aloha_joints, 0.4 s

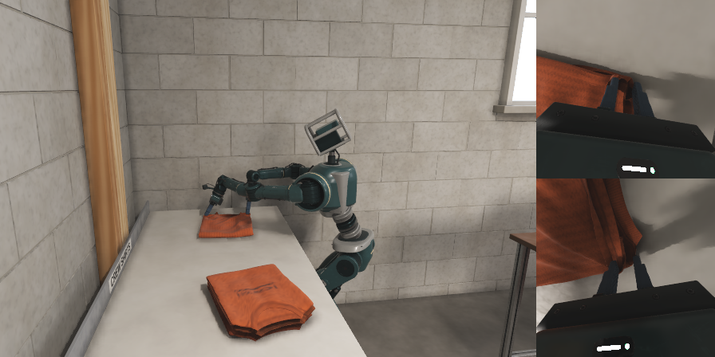R joints 83 16 -85 80 84 -81 32, 516 2 836, 7 18 -98, 53 -84 -12, 27. L joints 81 -3 -73 28 42 -82 64, 702 140 834, 36 35 -86, 56 -82 -10, 25. Torso joints 288. Base. Camera -560 1793 1527, 45 -86 -23, -88 -47 0
[1.416, -0.045, -1.280, 0.482, 0.728, -1.424, 1.114, 0.23, 1.454, 0.281, -1.475, 1.403, 1.465, -1.418, 0.563, 0.24, 0.288, 0.000, 0.000, 0.000]

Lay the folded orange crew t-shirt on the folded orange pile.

[1.426, 0.009, -1.246, 0.588, 0.741, -1.443, 1.145, 0.33, 1.501, 0.256, -1.480, 1.386, 1.464, -1.485, 0.561, 0.33, 0.288, 0.000, 0.000, 0.000]
